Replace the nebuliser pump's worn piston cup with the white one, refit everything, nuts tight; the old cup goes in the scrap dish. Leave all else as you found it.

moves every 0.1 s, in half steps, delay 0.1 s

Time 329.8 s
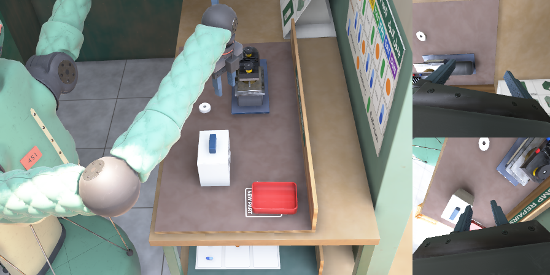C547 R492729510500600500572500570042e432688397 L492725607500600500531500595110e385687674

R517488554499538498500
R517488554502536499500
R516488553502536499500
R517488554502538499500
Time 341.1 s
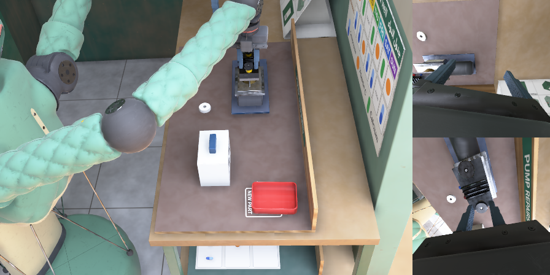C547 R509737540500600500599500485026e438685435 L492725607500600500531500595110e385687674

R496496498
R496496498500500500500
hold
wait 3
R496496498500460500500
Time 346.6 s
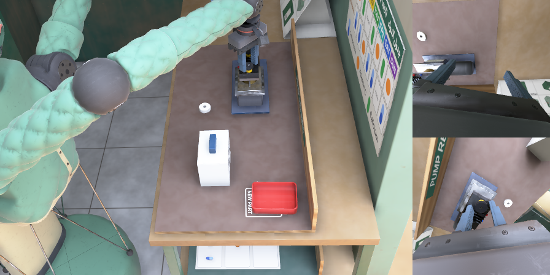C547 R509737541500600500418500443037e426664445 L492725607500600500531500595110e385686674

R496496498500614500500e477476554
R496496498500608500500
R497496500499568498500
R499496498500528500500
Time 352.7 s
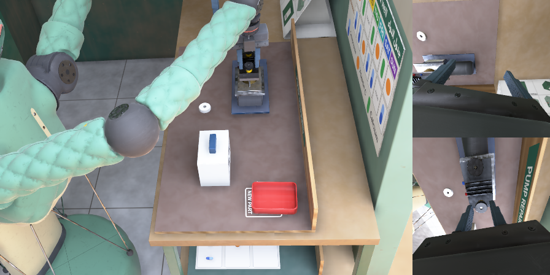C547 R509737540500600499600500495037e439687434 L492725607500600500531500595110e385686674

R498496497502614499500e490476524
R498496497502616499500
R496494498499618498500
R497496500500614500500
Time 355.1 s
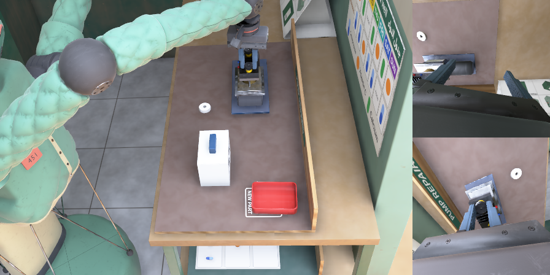C547 R509737540500600500401500517025e420657452 L492725607500600500531500595110e385686674

R497496500500388500500
R496496501501382502500e540554481
R496496501501382502500
R496496501501384502500
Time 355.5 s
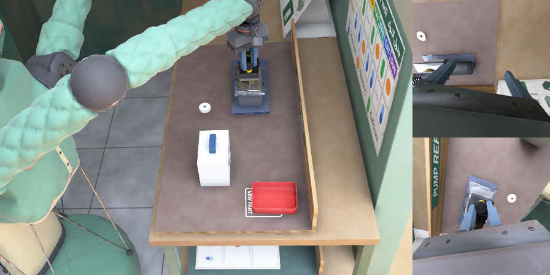C547 R509737540500600499418500443025e425663446 L492725607500600500531500595110e385686674

R494496499501384502500
R494496499501382502500e534554493
R494496499501382502500
R494496499501380502500
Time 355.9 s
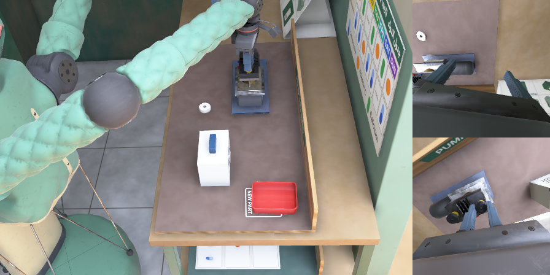C547 R509737540500600500486500401025e430671440 L492725607500600500531500595110e385686674

R494496499500382500500
R494496499500384500500
R494496499501382502500e525548507
R496496498501384502500
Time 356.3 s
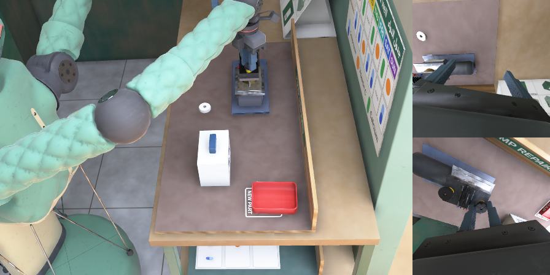C547 R509737540500600500564499423025e435679436 L492725607500600500531500595110e385686674

R496496498500382500500
R496496498500384500500
R496496498501384502500
R496496498501382502500
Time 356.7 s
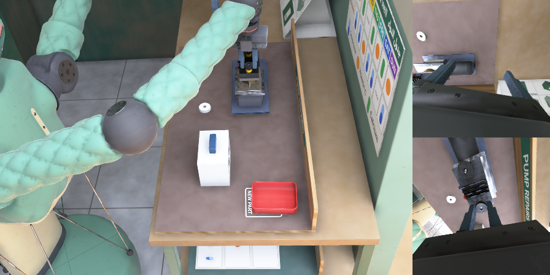C547 R509737540501600500600499496025e438686434 L492725607500600500531500595110e385686674

R496496498500384500500
R496496498500382500500e516538516
R496496498500384500500
R496496498500386500500
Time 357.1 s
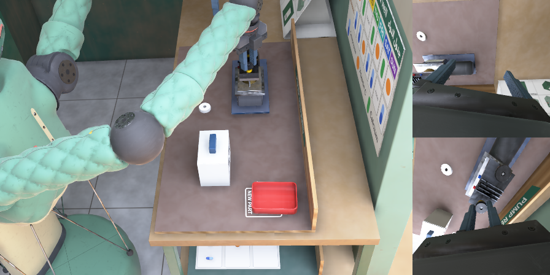C547 R509737540501600500571499571025e441692433 L492725607500600500531500595110e385686674

R496496498500386500500
R496496498498386501500
R496496498498386501500
R497496500500386500500e509522523
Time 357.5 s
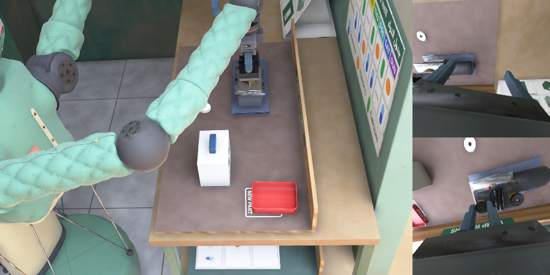C547 R509737540500600500495500600025e443698432 L492725607500600500531500595110e385686674

R497496500500386500500
R497496500500390500500
R497496500500428500500
hold
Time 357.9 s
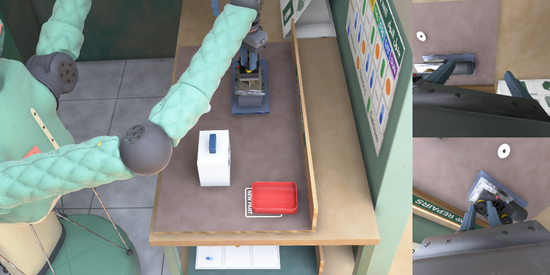C547 R509737540500600500427500568025e444702433 L492725607500600500531500595110e385686674

hold
R497496500500500500500
hold
R497496500500500500512
hold
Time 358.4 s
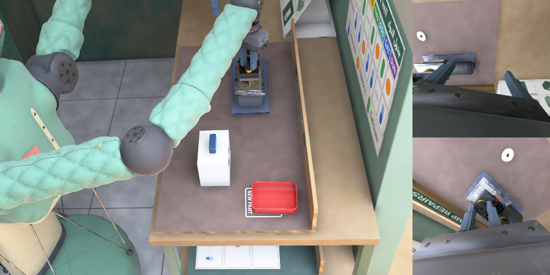C547 R509737540500600500423500564025e444702433 L492725607500600500531500595110e385686674

hold
hold
R496498498500508500500
R496496498500546500500
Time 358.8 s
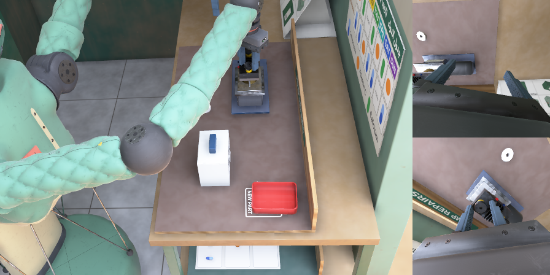C547 R509737541500600500424500565037e444702433 L492725607500600500531500595110e385686674

R496496498500588500500
R496496498500610500500
R496496498500616500500
R499496498499616498500
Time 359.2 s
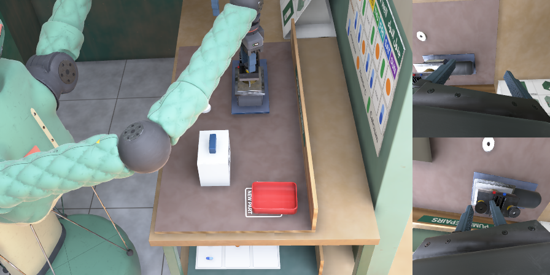C547 R509737540499600500475500597037e443700433 L492725607500600500531500595110e385686674

R499498498500616500500
R497496500500614500500e493482517
R496494498502614499500
R496496498499614498500
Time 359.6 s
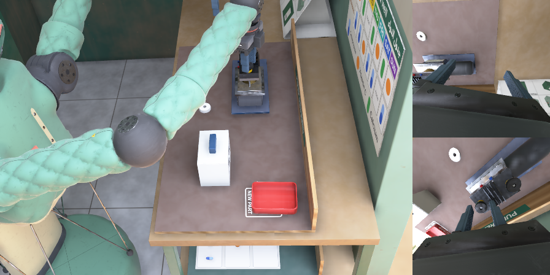C547 R509737540500600500555500584037e442695433 L492725607500600500531500595110e385686674

R496498498500616500500
R497496500500616500500
R496496498500616500500e491480519
R497496500500616500500
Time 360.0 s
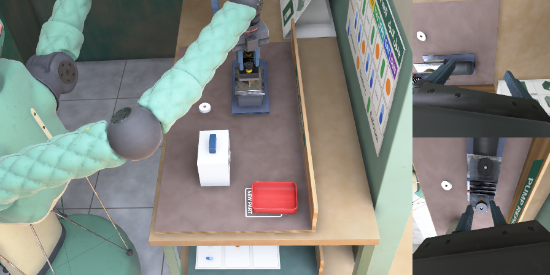C547 R509737540500600500599500517037e440690434 L492725607500600500531500595110e385686674

R497496500502616499500
R496496498499616498500
R498496497499616498500e488474528
R497496500500618500500
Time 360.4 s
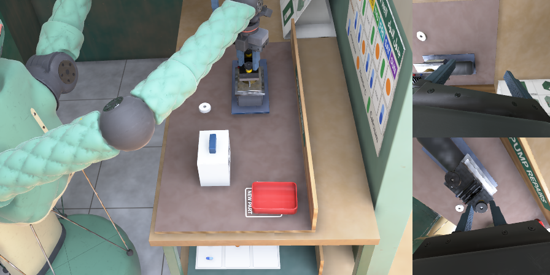C547 R509737540500600499579500438037e437683435 L492725607500600500531500595110e385686674

R497496500502616499500
R496496498500616500500
R498496497500614500500e486476532
R498496497500616500500
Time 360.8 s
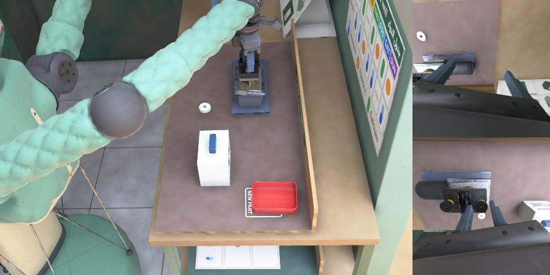C547 R509737540499600500508500400037e433676438 L492725607500600500531500595110e385686674

R496496498500616500500
R497496500500614500500
R497496500500614500500
R497496500500614500500e481474546
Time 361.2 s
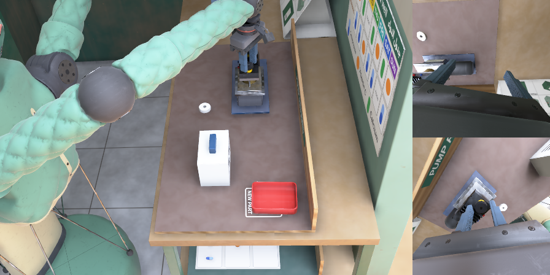C547 R509737540499600500432500427037e429668442 L492725607500600500531500595110e385686674

R496496498500616500500
R496494498499614498500
R496498498500606500500
R497496500500570500500
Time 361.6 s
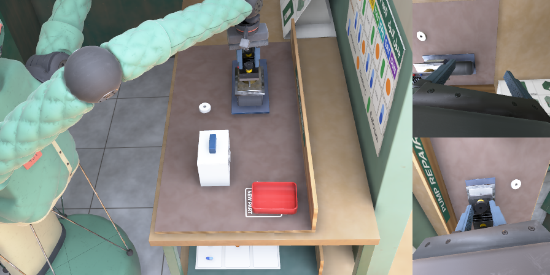C547 R509737540500600500400500501037e423659448 L491725607500600500531500595110e385686674

R499496498
hold
R498498497500500500463
hold
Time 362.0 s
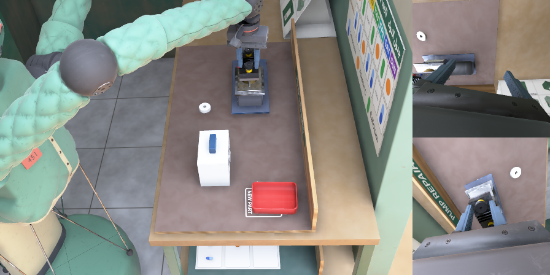C547 R509737540500600500402500522037e420657451 L492725607500600500531500595110e385686674

hold
hold
R496496498500492500500
R496496498500452500500
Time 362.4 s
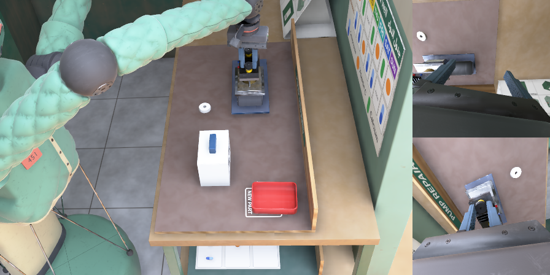C547 R509737540500600500402500521025e420657451 L492725607500600500531500595110e385686674

R496496498500412500500
R496496498500390500500
R496496498500384500500
R496496498501386502500
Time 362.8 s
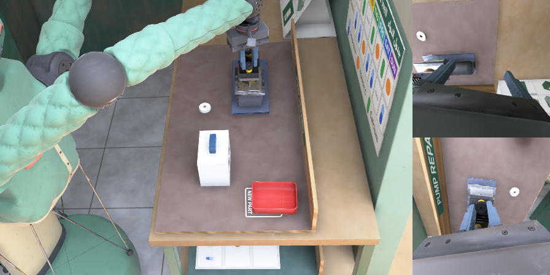C547 R509737540500600499408500460025e424662446 L492725607500600500531500595110e385686674

R496496498501386502500e535554490
R496496498501386502500
R496496498500382500500
R496496498500384500500
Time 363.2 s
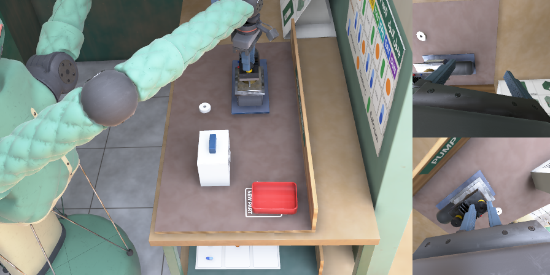C547 R509737540500600500467500406025e430670441 L492725607500600500531500595110e385686674

R497496500501384502500
R496496498501384502500e527550503
R496496498500384500500
R497496500500384500500
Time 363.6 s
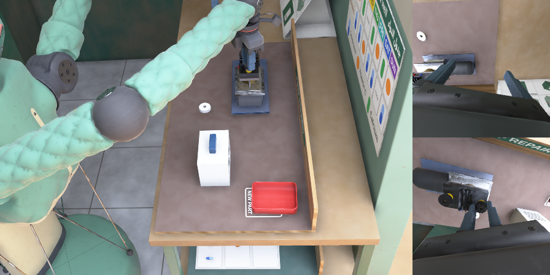C547 R509737540500600500547500412025e434678437 L492725607500600500531500595110e385686674

R497496500501384502500
R497496500501384502500
R496496498500384500500
R496496498501386502500e516540508
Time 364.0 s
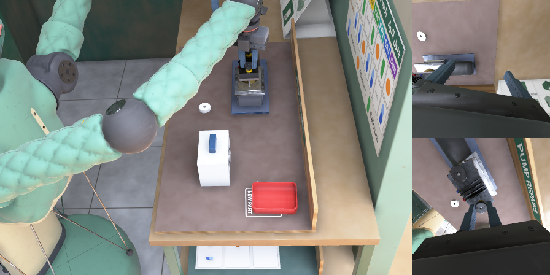C547 R509737540500600499597500475025e438685435 L492725607500600500531500595110e385686674

R496496498501384502500
R497496500500382500500
R497496500500384500500
R497496500500386500500
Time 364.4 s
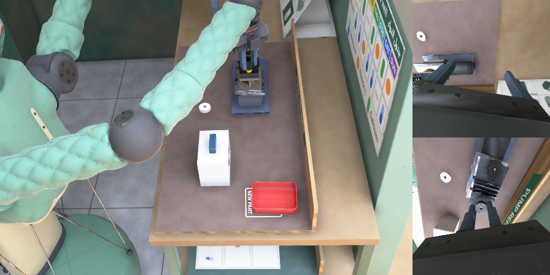C547 R509737540500600500584500555025e440691433 L492725607500600500531500595110e385686674

R496496498500384500500
R496496498500384500500e511530515
R496496498500386500500
R496496498500386500500
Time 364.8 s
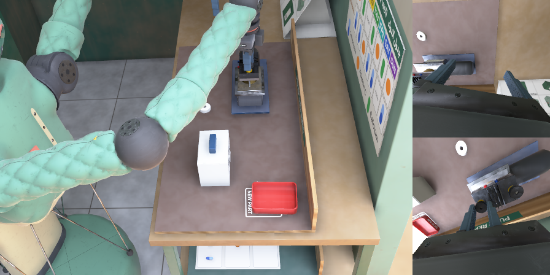C547 R509736540500600500516500599025e442697432 L492725607500600500531500595110e385686674

R496496498500386500500
R496496498500384500500
R496496498500390500500
R496496498500430500500
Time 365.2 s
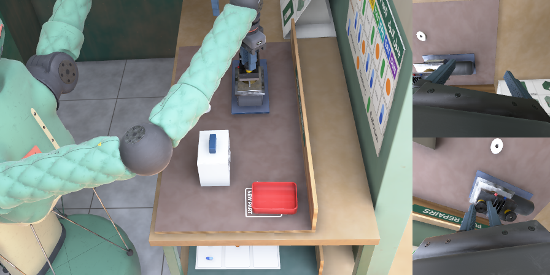C547 R509736540500600501439499579025e444702432 L492725607500600500531500595110e385686674

R496496498500470500500
hold
hold
R496496498497502500512
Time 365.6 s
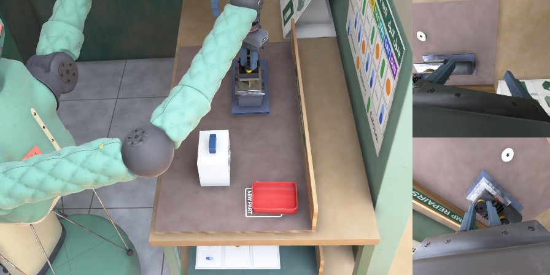C547 R509736540500600501423499564025e444704433 L492725607500600500531500595110e385686674

hold
R496496498500502500500
hold
R497498500500508500500
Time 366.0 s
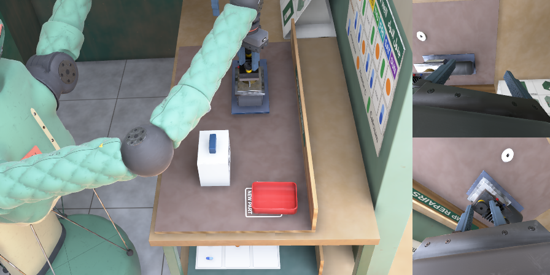C547 R509736540500600500423500564037e444703433 L492725607500600500531500595110e385686674

R497498500500544500500
R497498500500584500500
R497496500500608500500e494482516
R497496500500614500500
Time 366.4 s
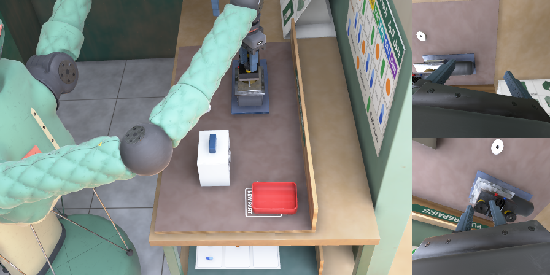C547 R509737540500600500455499589037e444702433 L492725607500600500531500595110e385686674

R496494498499612498500
R496496498500610500500
R496496498500614500500
R499496498500614500500
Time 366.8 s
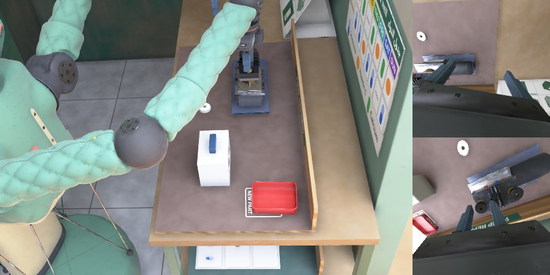C547 R509736540500600500534500594037e442697433 L492725607500600500531500595110e385687674

R497498500500610500500
R496498498502612499500
R496496498500612500500e492480516
R496494498500614500500
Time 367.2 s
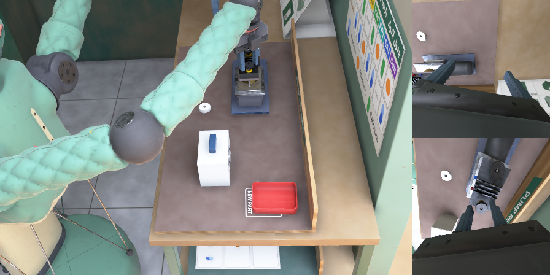C547 R509737540500600500591500542037e441692433 L492725607500600500531500595110e385687674

R497496500500612500500
R497498500499610498500
R499498498500612500500
R496494498500612500500e489476525
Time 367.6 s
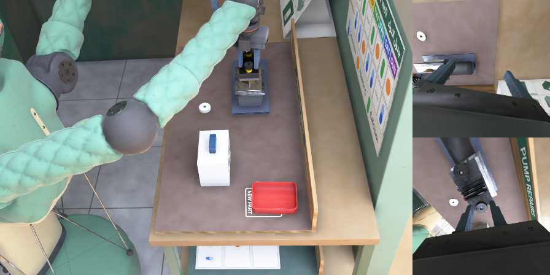C547 R509737541500600499593500463037e438686435 L492725607500600500531500595110e385686674

R496496498500612500500
R496494498499614498500
R497496500499612498500
R499496498500612500500
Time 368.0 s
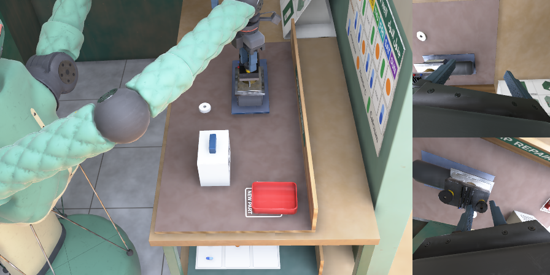C547 R509736540500600499537500407037e435679437 L492725607500600500531500595110e385686674

R498498497502612499500e488476531
R498496497500614500500
R496494498500612500500
R497496500500610500500
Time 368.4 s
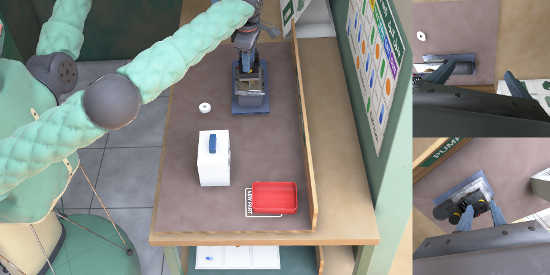C547 R509736540499600500459500409037e431671440 L492725607500600500531500595110e385686674

R496496498499612498500
R497498500500612500500
R496496498500610500500e481478546
R496496498500604500500
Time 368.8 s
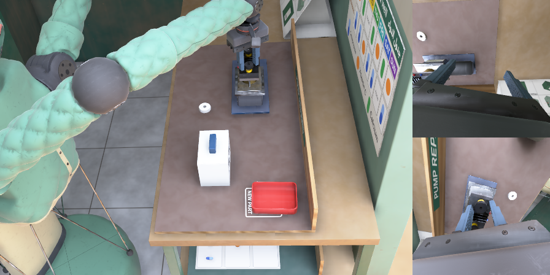C547 R509737541499600500406500466037e426664445 L492725607500600500531500595110e385686674

R496496498500568500500
R497498500500526500500
hold
R498496497500500500463
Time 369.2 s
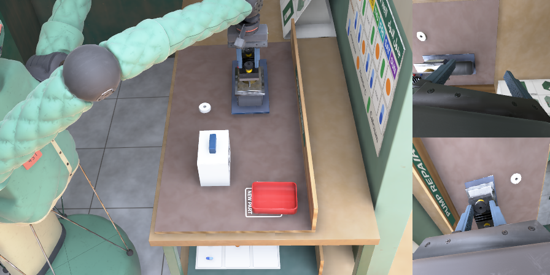C547 R509737541499600500400500506037e422659449 L491725607500600500531500595110e385686674

hold
hold
hold
R496496501500492500500
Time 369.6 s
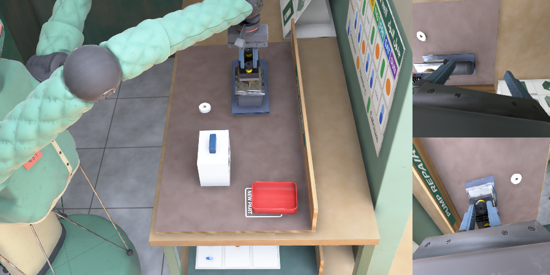C547 R509736540499600500400499506026e422659449 L492725607500600500531500595110e385686674

R496496501500454500500
R496496501500414500500
R497496500502392499500
R496496501502386499500
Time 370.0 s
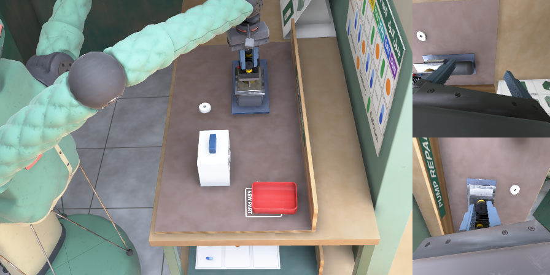C547 R509736540500600499405499467026e424662447 L492725607500600500531500595110e385686674

R496496501501386502500
R496496501501388502500
R496496501503386500500e531550495
R494496499503388500500
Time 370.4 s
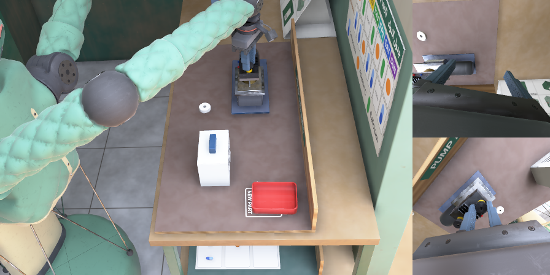C547 R509736540500600499458499409026e430670441 L492725607500600500531500595110e385687674

R494496499500386500500
R494494499501386502500
R494494499501384502500
R494494499501386502500
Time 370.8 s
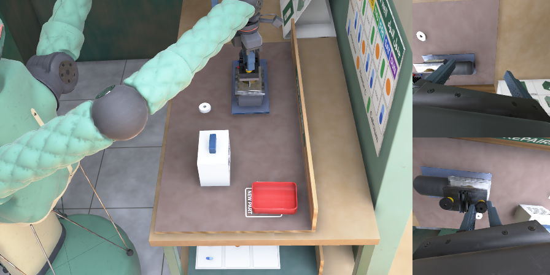C547 R509736540500600499537499407026e434677437 L492725607500600500531500595110e385687674

R494494499501386502500
R496494498501386502500e520542508
R496494498501386502500
R496494498500386500500
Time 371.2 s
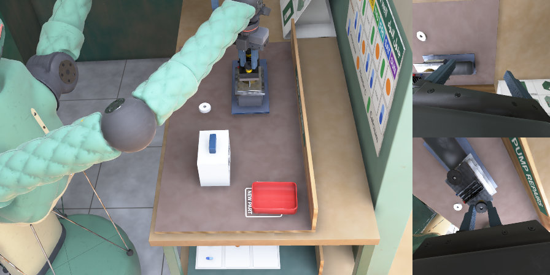C547 R509736540500600500593499463026e437684435 L492725607500600500531500595110e385686674

R496494498501388502500
R496494498501386502500
R496494498500388500500
R496494498500388500500
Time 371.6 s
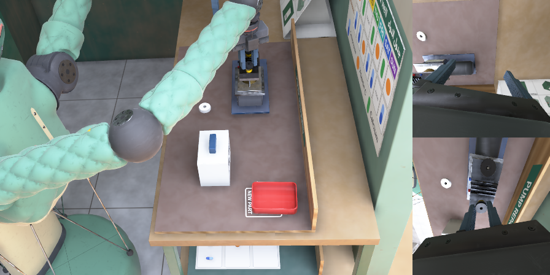C547 R509736540500600500591500541026e440691433 L492725607500600500531500595110e385686674

R496494498500386500500
R496494498500390500500e510524520
R496492498500390500500
R497492500500386500500
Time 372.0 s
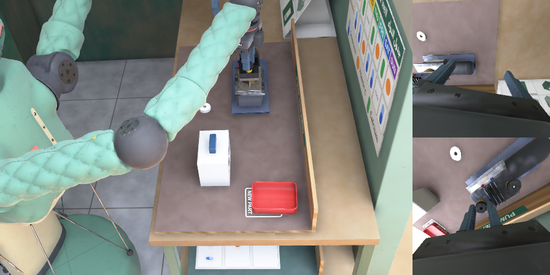C547 R509736540500600500533499594026e442696432 L492725607500600500531500595110e385686674

R497492500500388500500
R497492500500388500500
R497492500500388500500
R497492500500396500500
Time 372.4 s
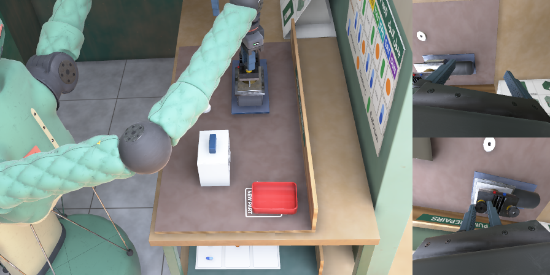C547 R509736540500600500454500589026e444701433 L492725607500600500531500595110e385686674

R497494500500432500500
hold
hold
R496498498
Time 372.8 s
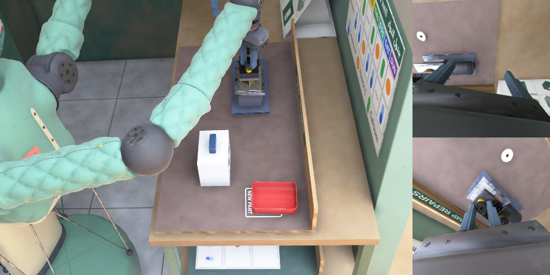C547 R509735540499600500423499564026e444703433 L492725607500600500531500595110e385686674

R496494498
R496476498
R496454498500504500500
R494438499499512498500
R492432499499520498500
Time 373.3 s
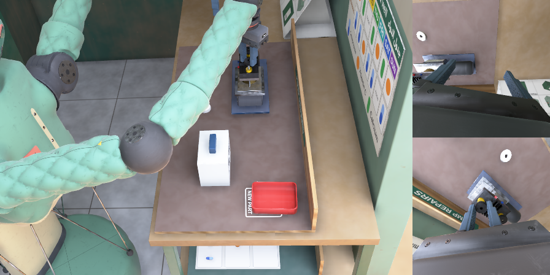C547 R509731540499600500424499565026e444701434 L492725607500600500531500595110e385686674

R486430498500526500500
R481432494500532500500
R467442492502536499500e485458503
R454458491502538499500e478442494
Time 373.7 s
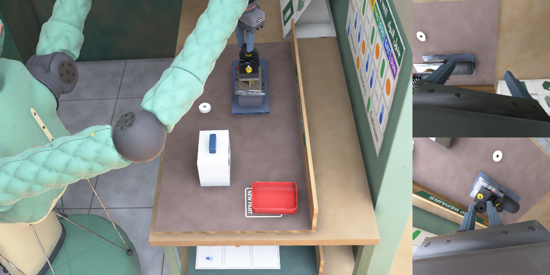C547 R507718540500600500437500577026e441693436 L492725607500600500531500595110e385686674

R445482488500538500500e480456480
R437508488500538500500e491482474
R443532489501536502500e500506473
R449542490501536502500
